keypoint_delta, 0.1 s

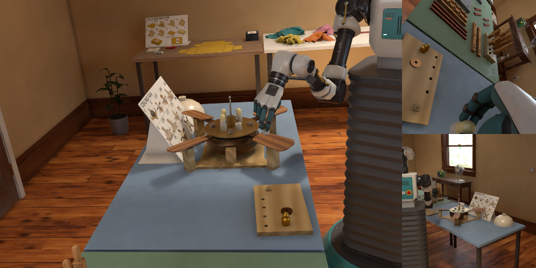R 173 535 1331, -23 97 12, -46 0 -89, 13, tips 15 32 124, 24 60 125, 6 61 125, -10 43 56, -22 41 51. Base. Camera 1524, -4 38 92, 100 9 0

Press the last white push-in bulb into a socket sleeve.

R500500500493500490505500512t502523491i498488495m500488495r500500500l500500500 B474464501
